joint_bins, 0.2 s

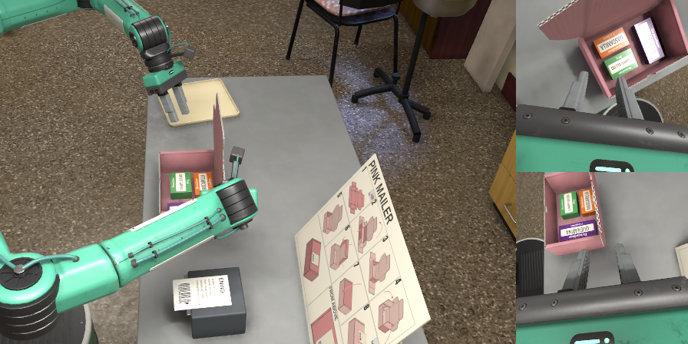R joints 88 55 -91 84 132 -63 -67, 665 -249 982, 6 73 -68, 100 -9 0, 35. L joints 86 40 -83 110 80 -69 32, 599 78 981, 28 -36 -89, -64 -76 11, 37. Torso joints 596. Base. Camera 512 -1129 1847, 18 73 -66, 98 -20 5

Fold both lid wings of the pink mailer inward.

128 128 128 128 128 128 128 82 117 138 139 112 154 145 52 87 128 128 128 128
